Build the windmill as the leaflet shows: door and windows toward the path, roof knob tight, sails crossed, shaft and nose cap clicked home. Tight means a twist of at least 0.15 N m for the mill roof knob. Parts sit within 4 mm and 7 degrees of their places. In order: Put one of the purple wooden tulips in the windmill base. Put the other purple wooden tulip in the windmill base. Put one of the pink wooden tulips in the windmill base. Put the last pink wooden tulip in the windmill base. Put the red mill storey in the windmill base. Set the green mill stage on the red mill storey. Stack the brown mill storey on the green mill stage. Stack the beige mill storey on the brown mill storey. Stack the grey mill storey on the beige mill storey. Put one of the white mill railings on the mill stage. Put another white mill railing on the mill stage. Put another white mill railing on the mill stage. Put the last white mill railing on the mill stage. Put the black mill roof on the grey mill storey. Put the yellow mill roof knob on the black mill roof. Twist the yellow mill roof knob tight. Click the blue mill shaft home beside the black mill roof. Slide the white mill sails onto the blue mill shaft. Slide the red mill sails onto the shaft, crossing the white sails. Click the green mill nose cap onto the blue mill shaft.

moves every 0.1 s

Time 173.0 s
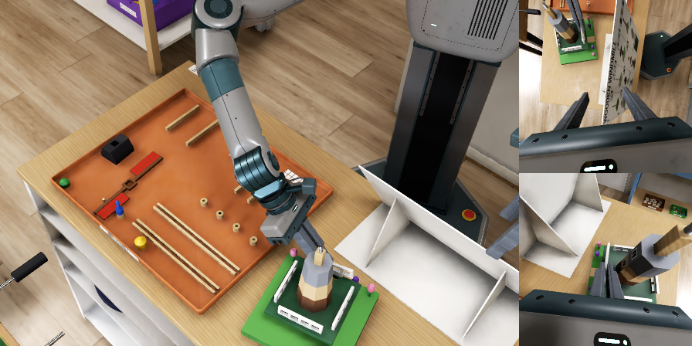C550 R536781428554579471452501413005e480700526 L606730411481598511549500587080e696683434

R501505500
R501504500
R501504501
R501504501
R501505502
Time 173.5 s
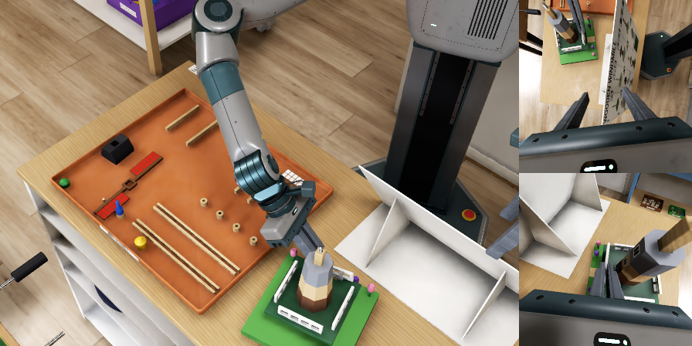C550 R536783427554578470451501413005e480702526 L606730411481598511549500587080e696683434

R501505502
R501505502
hold
R500505502
hold
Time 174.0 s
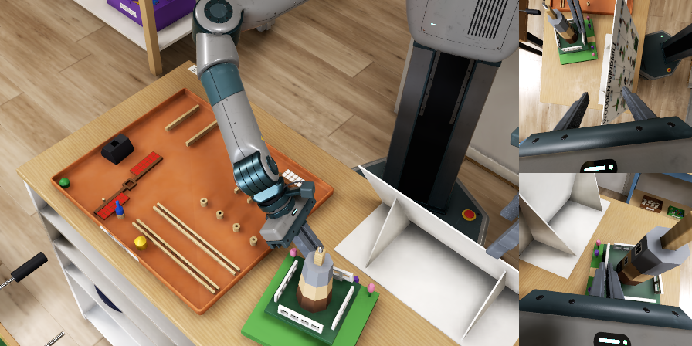C550 R536784427555578469451500413005e480703526 L606730411481598511549500587080e696683434

hold
R501504501499500498500
R501504501497500494500
R502504501495500491500
R502503501495500490500
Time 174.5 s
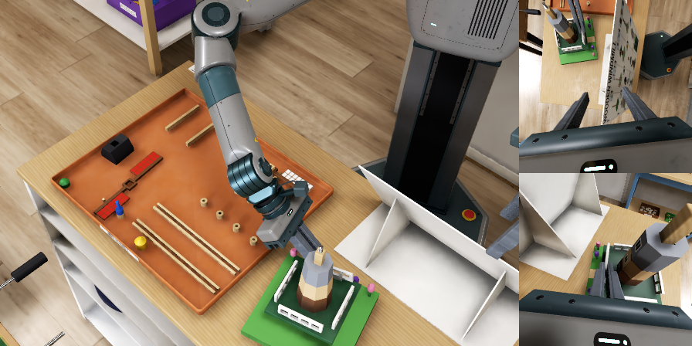C550 R536784427560572466451501413005e479707528 L606730411481598511549500587080e696683434

R502503501495500492500
R502503501496500494500
hold
R502503501499500498500
hold
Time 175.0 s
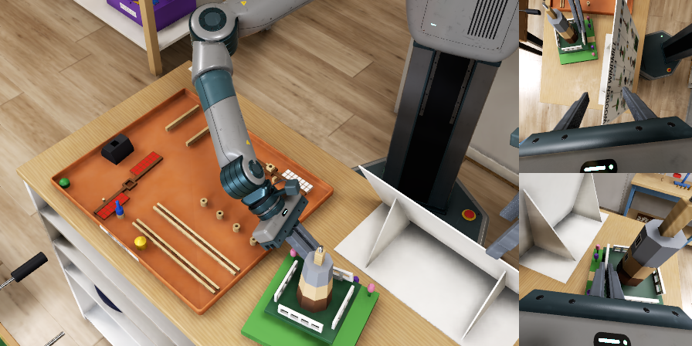C550 R536784427565567463451500413005e478712532 L606730411481598511549500587080e696683434

hold
R501504501502500503500
R500505501505500507500
R500506502506500509500
R499507502505500508500
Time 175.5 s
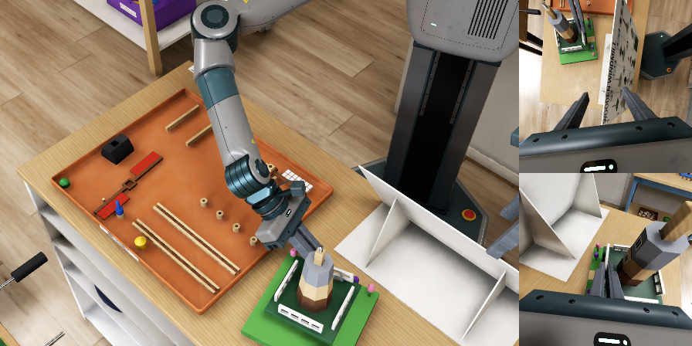C550 R537784427561572466451500413006e478709529 L606730411481598511549500587080e696683434

R500506502504500506500
hold
hold
hold
R500500502500500501500
R501494502
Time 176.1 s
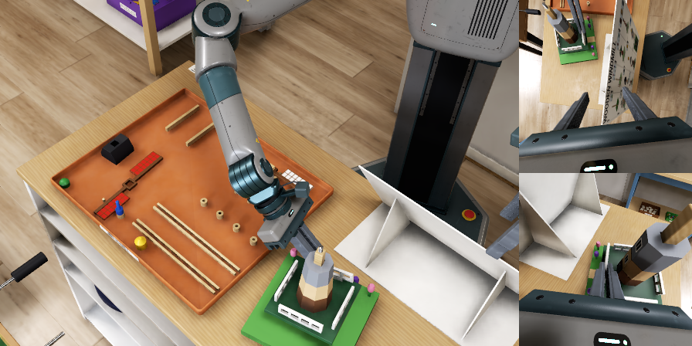C550 R537785427559574467451500413005e479706528 L606730411481598511549500587080e696683434

R499492502502500505500
R498491503504499508500
R497491503505499510500
R497494504505499510500
hold
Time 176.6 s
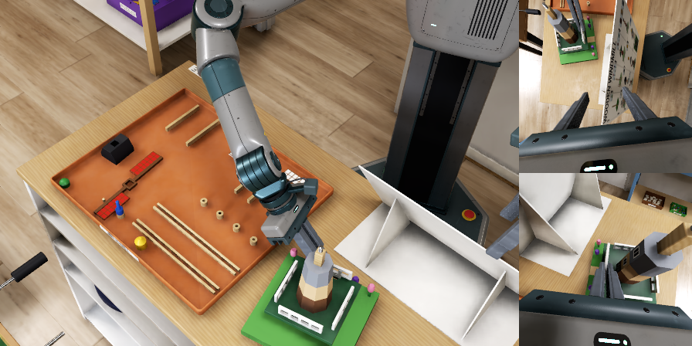C550 R536782428551581472452500412005e480698525 L606730411481598511549500587080e696683434

hold
R499499501
hold
hold
hold
hold
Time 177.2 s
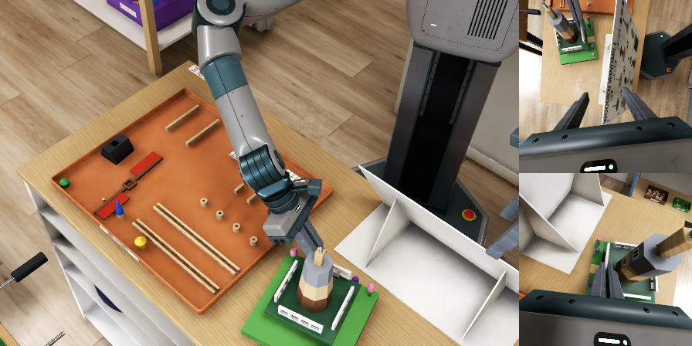C550 R535782428549583473452500412005e481697524 L606730411481598511549500587080e696683434

hold
R499501502
R499502502
R499503502
R499503502
R500503501
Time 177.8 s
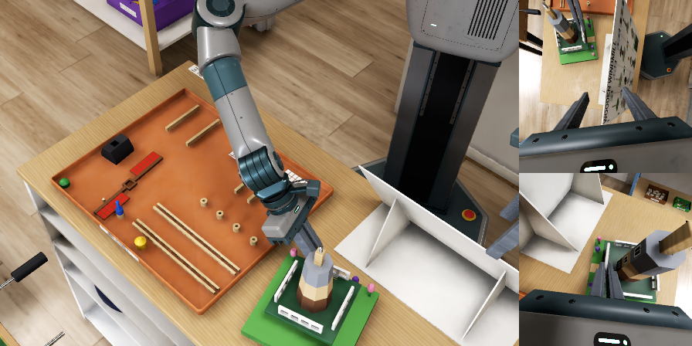C550 R534783429549583473452500412005e480697524 L606730411481598511549500587080e696683434

R500503501
R501503501
R501504501
R501505501
R500506501
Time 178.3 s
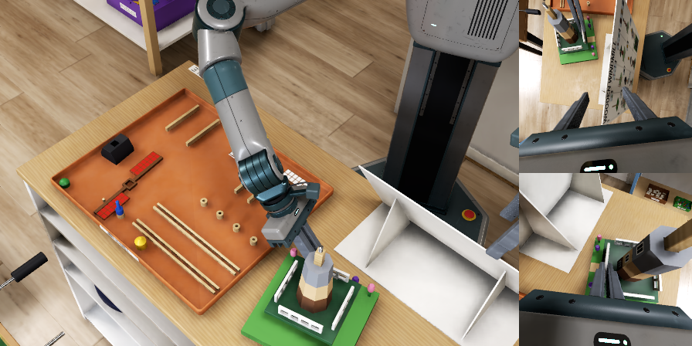C550 R535785428549583473452500412005e481699524 L606730411481598511549500587080e696683434

hold
hold
hold
R501501501500500500515
hold
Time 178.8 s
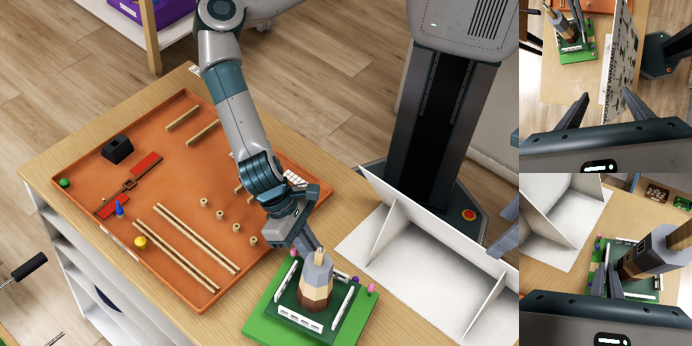C550 R534786428549583473452500412020e481699524 L606730411481598511549500587080e696683434

hold
hold
R500496502
R495487504
R490475507
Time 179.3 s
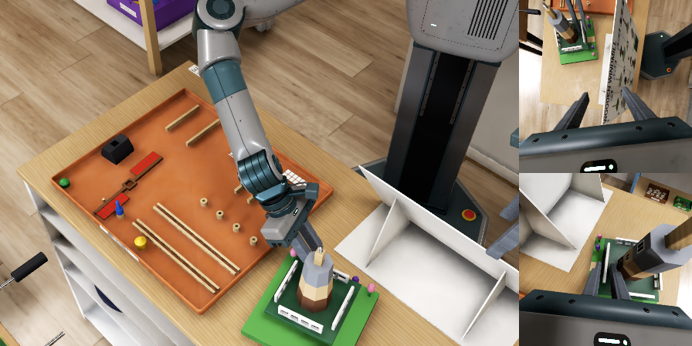C550 R534784429549583473452500412020e481699524 L606730411481598511549500587080e696683434

R484462510
R481455513e489475517 Le497501500
R478458515
R475466519500500500500
R466478527501501501500
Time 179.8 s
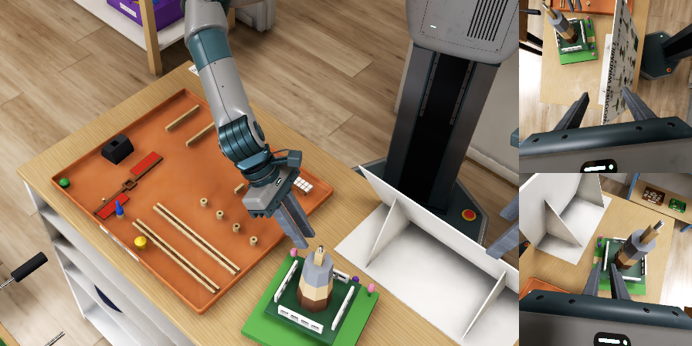C550 R524768435548583472452499413020e475689533 L606730411481598511549500587080e696683435

R457488536501501501540
R447497544502502502540
R443502549502502503540
R440505551503502503530
R441506551503501503500
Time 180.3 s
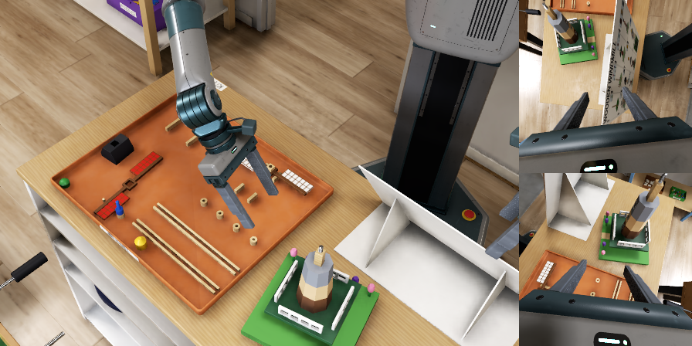C550 R500767455545585473449500414089e466688554 L606730411481598511549500587080e696683435

R441508551503501504500
R441509551503502504500e491502540
R441509551503502504500
R441509551503502503500
R441510551503502504500
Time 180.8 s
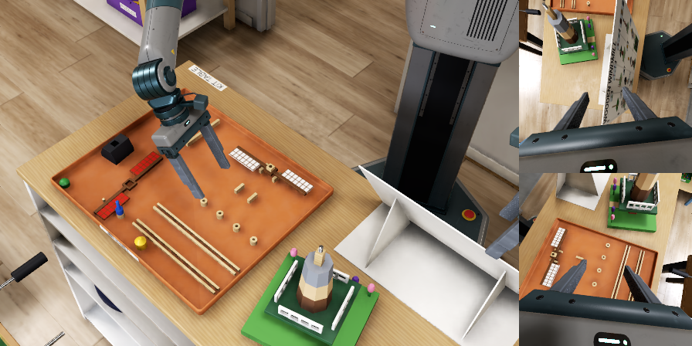C550 R473772477540588475447500415089e462690574 L606730411481598511549500587080e696683435

R441512551503502504500
R441512551503502504500
R441512550502502504500
R442512550502503504500e500504520
R442513551502503504500
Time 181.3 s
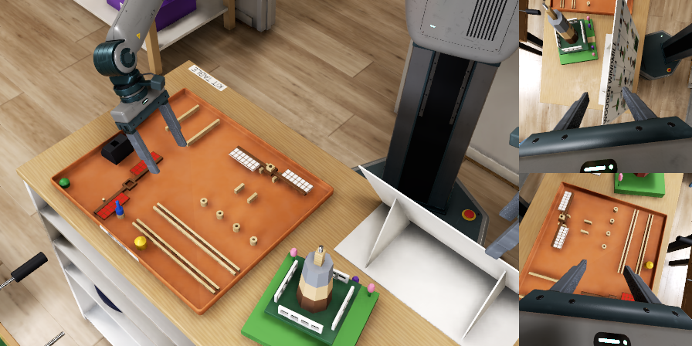C550 R447778500534591477443500418089e461693588 L606730411481598511549500587080e696683435

R442514551503502504500
R443515550503502504500
R446515546503502504500
R450516543502502504500
R457516537
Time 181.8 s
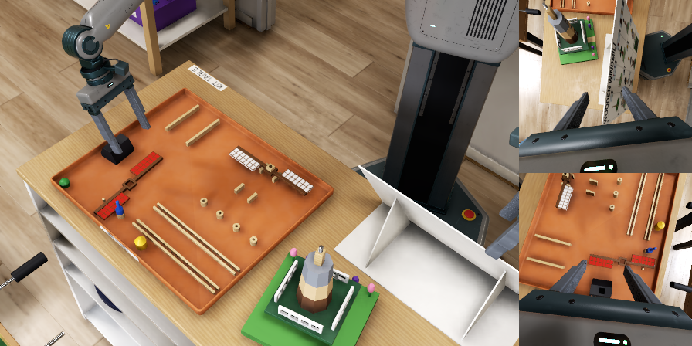C550 R422785521529593479441500419089e461696592 L606730411481598511549500587080e696683435

R464516532501501503500
R474516523501501502500
R482516517
R490514509
R495511505
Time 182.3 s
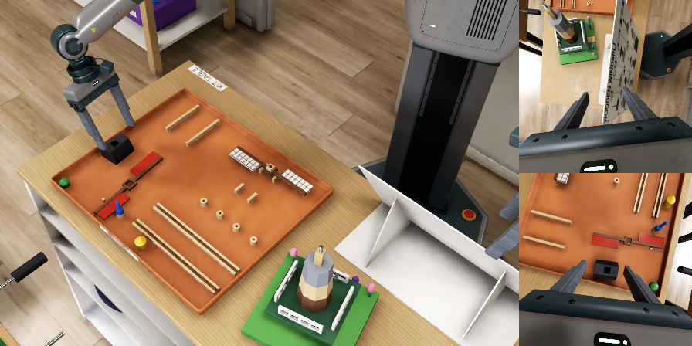C550 R412792529528594479440500420089e461701588 L606730411481598511549500587080e696683435

R499506502
hold
hold
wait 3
R502498500
R503498499
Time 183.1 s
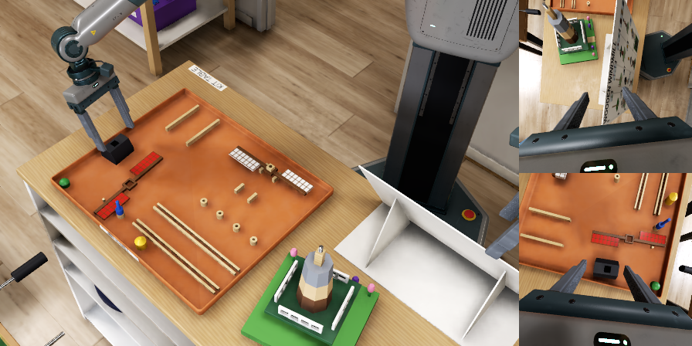C550 R412794529527594480440500420089e461702587 L606730411481598511549500587080e696683435

hold
R502498500
hold
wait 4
R500507500500501500500
R499515498500502500500
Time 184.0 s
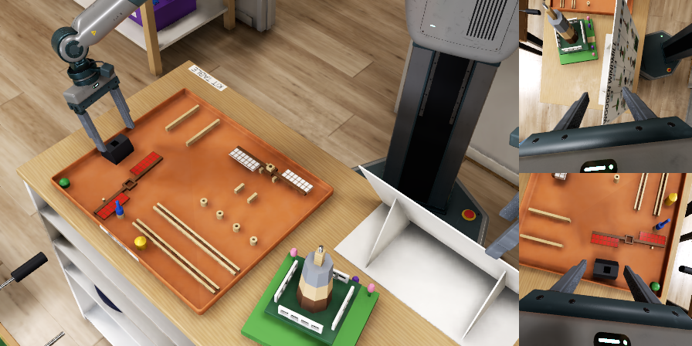C550 R412794529527594480440500420089e461702587 L606730411481598511549500587080e696683435

R499520498
R500518499
R501514501
R502509501
R502504501
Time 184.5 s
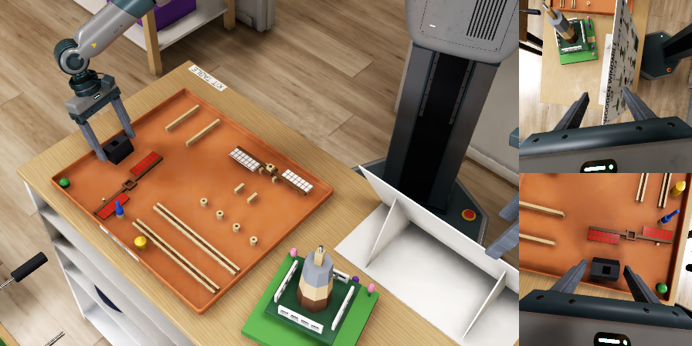C550 R411802528527594479439500421089e462707582 L606730411481598511549500587080e696683435

hold
hold
R502499501500500500460
R501498501500500500460
R501498501500500500460
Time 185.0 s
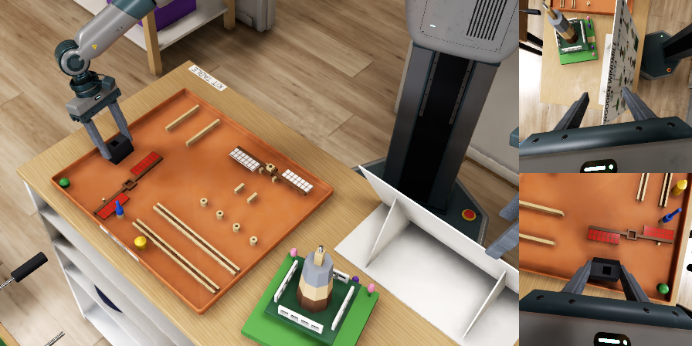C550 R411803529527594479439500421064e462707582 L606730411481598511549500587080e696683435

R502498500500500500490
R502498500500500500490
R502498501500500500490
hold
R502498501
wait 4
R506489497
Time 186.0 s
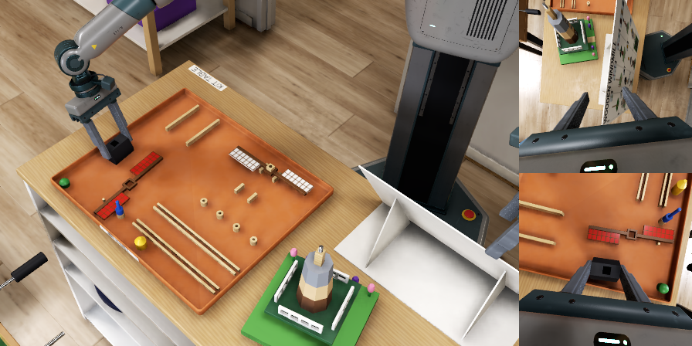C550 R411803528527594479439500421065e462707582 L606730411481598511549500587080e696683435

R511479492e499484508
R521467481e498475513
R532461472e498474514
R543458461500498500500e499476510
R549457456e499479506
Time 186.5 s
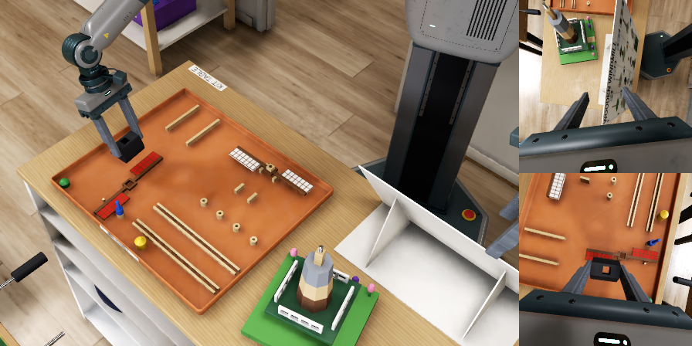C550 R423789517527594480440500420065e461698589 L606730411481598511549500587080e696683435

R551458453500498500500e500483497
R552459452500498500500e500485490
R553460451499497499500e500485482
R554461451e501482478
R554462452500498499500e501484471
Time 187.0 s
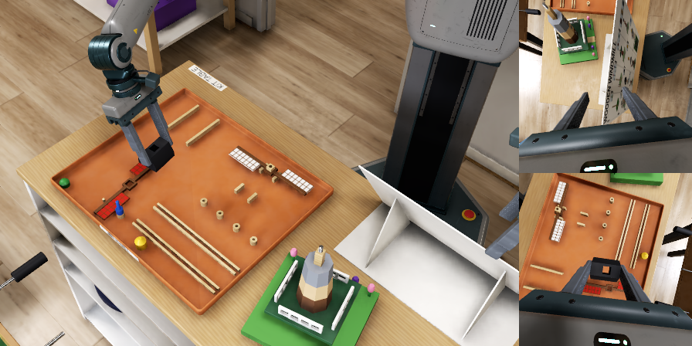C550 R445772495527594480442500419065e461690586 L606730411481598511549500587080e696683435

R554462451500498500500e503483467 Le498504499
R554462451500497500500e504483464
R554462451e506480460
R554463451500498500500
R554463451500498500500
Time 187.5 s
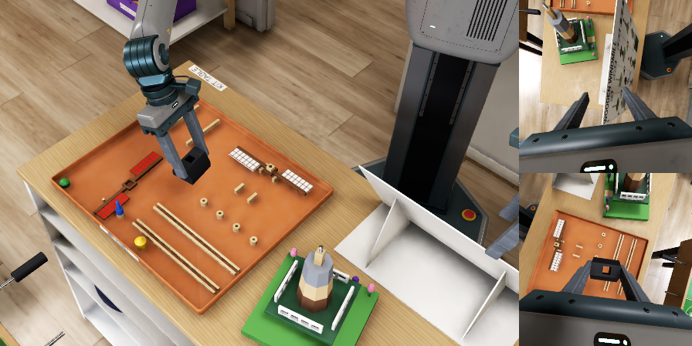C550 R468756473527594482445500417065e463681571 L606730411481598511549500587080e696684434

R555464450500498500500
R555464450500498499500
R555464450499498499500
R554465450499497500500
R555465450
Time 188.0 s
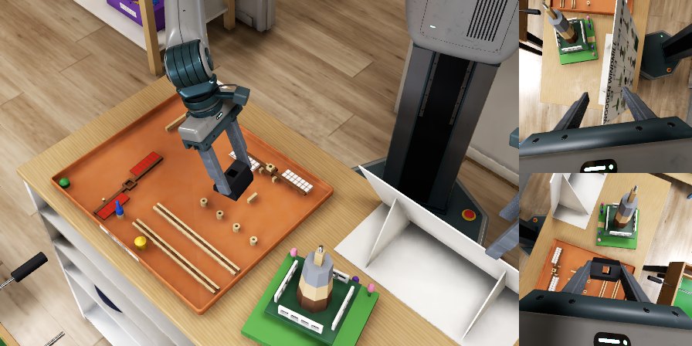C550 R492740450528594483448500415065e470673550 L606730411481598511549500587080e696684434

R555466450500498500500e531480443
R555467450500498500500e536480442
R554468450500498500500
R552470452499498500500
R549473455499498500500
